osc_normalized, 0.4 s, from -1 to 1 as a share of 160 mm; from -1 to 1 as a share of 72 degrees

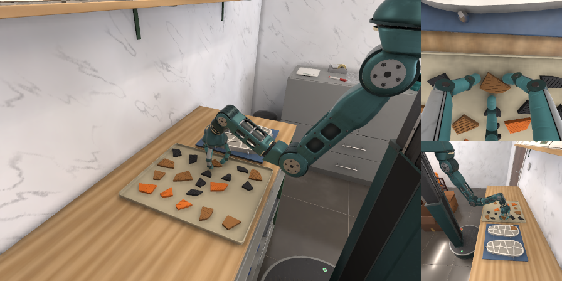R 487 -235 20, 1 0 -100, -68 74 -1, 49, tips 0 -33 153, 28 16 152, -29 16 153. Base. Camera 416 602 622, 9 -85 -51, -99 -11 1

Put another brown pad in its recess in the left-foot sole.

[0.000, 0.000, 0.000, 0.000, 0.000, 0.000, 0.48, 0.000, 0.031, 0.000, -0.025, -0.010, -0.002, 0.031, -0.019, -0.002, 0.000, 0.000, 0.000]
